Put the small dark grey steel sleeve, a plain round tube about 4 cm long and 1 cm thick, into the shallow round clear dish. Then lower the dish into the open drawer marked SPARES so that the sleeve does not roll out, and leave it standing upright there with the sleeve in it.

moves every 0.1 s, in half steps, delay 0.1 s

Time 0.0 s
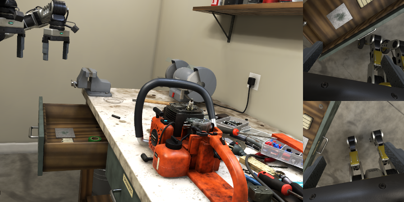C513 R381537496500600500458500409110e350496433 L400543571500600500458500409110e360502629

hold
L503500499
L512502500496498500500
L526504500490496496500
L544508501484496495500
L561512500479494492500e520554503
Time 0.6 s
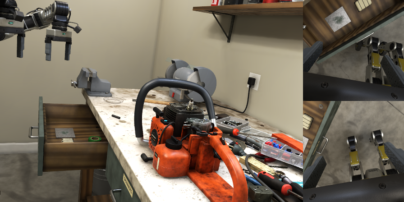C513 R381537496500600500458500409110e350496433 L404544571502600496460497409110e360503629

L577520500476494493500e525564501
L590528499475494492500e534568495
L600538493475492492500e539574486
L605548485477494491500e550576476
L608560477482496491500e556574462
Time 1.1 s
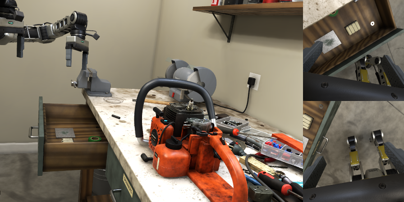C513 R381536496500600500458500409110e350496433 L427551570509596473464478409110e368520629

L608566465489500491500e561566451
L604572453494504491500e565554439
L598570443499508490500e566544430
L589564435507510488500e563534424
L581554430513512487500e559522419
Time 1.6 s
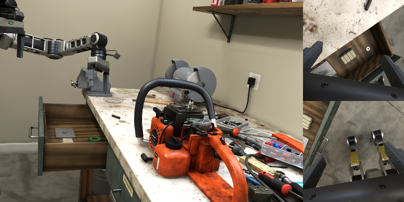C513 R381537496500600500458500409110e350496433 L455569559515593466460475412110e385537614

L571542431516514486500e554508420
L560530436516514486500e546500425
L551520444516514486500e538492434
L542510455516512486500
L533504466515510488500
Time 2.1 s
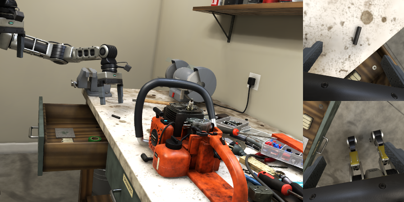C513 R381537496500600500458500409110e350496433 L471578543521595477446492416110e398539594

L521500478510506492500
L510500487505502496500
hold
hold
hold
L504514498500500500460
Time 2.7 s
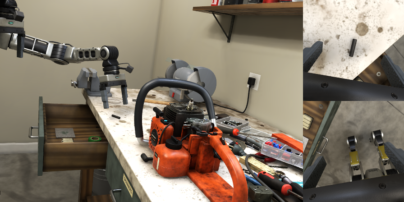C513 R381537496500600500458500409110e350496433 L475578538525595482443500418110e402538587

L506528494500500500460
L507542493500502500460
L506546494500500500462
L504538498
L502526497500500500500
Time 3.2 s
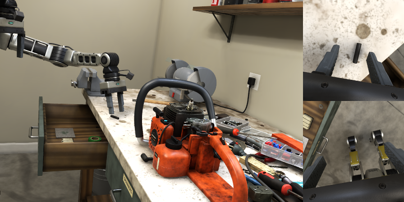C513 R381537496500600500458500409110e350496433 L477586537525595482443500418037e402541584

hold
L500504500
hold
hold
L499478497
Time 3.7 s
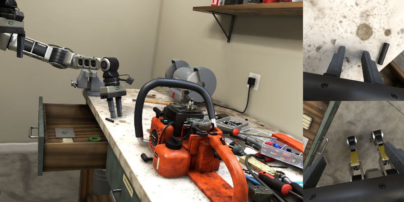C513 R381537496500600500458500409110e350496433 L477590537525595482443500418032e401543584

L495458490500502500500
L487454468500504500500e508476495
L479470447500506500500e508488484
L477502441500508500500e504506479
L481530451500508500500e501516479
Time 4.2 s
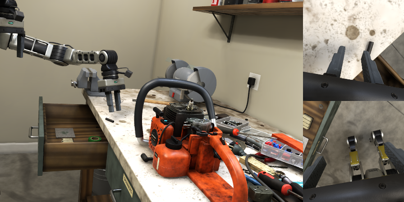C513 R381536496500600500458500409110e350496433 L474582531525595482441500420032e403539582

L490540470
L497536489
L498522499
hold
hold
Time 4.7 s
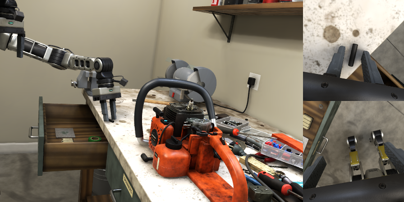C513 R381537496500600500458500409110e350496433 L472590523524595481438500422032e403543579

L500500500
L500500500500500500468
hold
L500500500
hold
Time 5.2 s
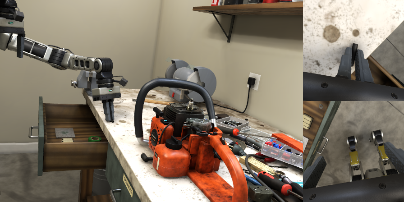C513 R381537496500600500458500409110e350496433 L472589524524595481438500422009e403543579

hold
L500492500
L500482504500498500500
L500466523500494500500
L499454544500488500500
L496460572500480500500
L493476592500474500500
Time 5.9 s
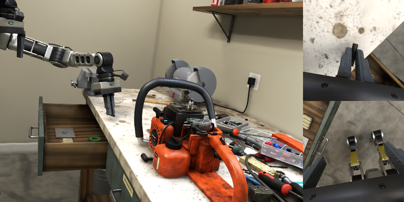C513 R381537496500600500458500409110e350496433 L472583528525595482442500419009e402541583

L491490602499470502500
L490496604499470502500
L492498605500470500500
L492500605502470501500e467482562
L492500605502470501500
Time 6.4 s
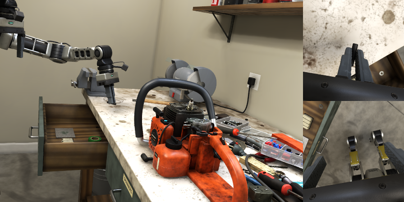C513 R381537496500600500458500409110e350496433 L469579555529595489465500406009e394539601

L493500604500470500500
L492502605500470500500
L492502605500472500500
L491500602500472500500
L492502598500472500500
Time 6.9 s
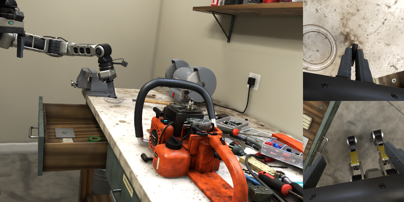C513 R381536496500600500458500409110e350496433 L466580583531595497492500400009e384534615

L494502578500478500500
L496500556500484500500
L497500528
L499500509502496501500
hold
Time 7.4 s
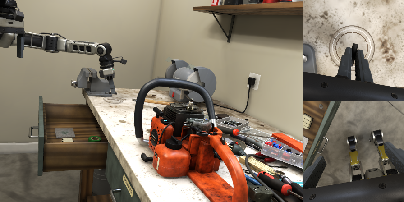C513 R381537496500600500458500409110e350496433 L465580602531595503510500400009e379531621

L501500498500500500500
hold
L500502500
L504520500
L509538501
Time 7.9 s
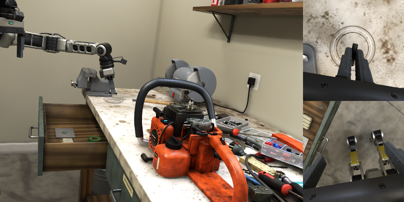C513 R381537496500600500458500409110e350496433 L465580602531595503510500401009e379531621

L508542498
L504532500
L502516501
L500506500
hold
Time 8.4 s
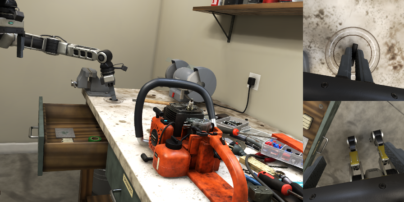C513 R381537496500600500458500409110e350496433 L466588602531595503510500401009e380534619

hold
L500500500500500500513
hold
hold
hold
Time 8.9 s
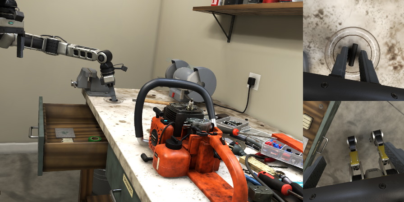C513 R381537496500600500458500409110e350496433 L466588602531595503510500401022e380534619

L500498500
L500488500
L498478499
L496474500
L496474500
L497484501
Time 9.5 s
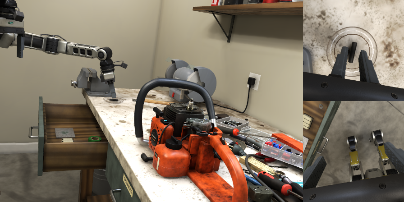C513 R381537496500600500458500409110e350496433 L466584602531595503510500401022e380533620

hold
hold
L500500500500500500540
L500500500500500500540
L500500500500500500540
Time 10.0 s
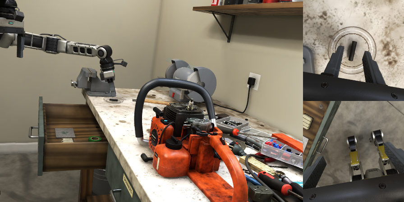C513 R381537496500600500458500409110e350496433 L465582602531595503510500401051e379532620

L500500500500500500540
L500500500500500500537
hold
L500502500
L502516501
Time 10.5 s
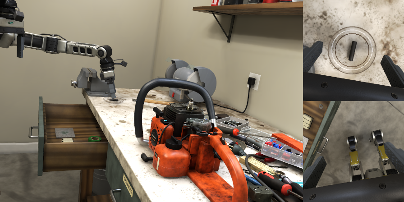C513 R381537496500600500458500409110e350496433 L466582602531595503510500401110e379532620

L502532501
L502534501
L500526500
L500514500
hold
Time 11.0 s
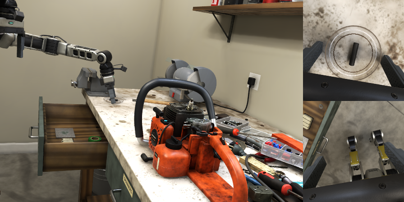C513 R381537496500600500458500409110e350496433 L466589602531595503510500401110e380534620

hold
hold
L498500499500500500485
hold
L500500500
hold
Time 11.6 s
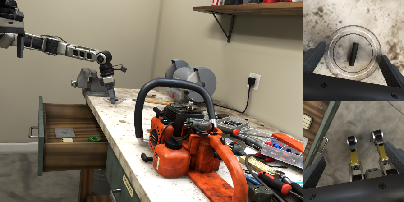C513 R381537496500600500458500409110e350496433 L466589602531595503510500401099e380534620

L500492500
L500480500
L500470500
L500466500
L502474501
L502488501
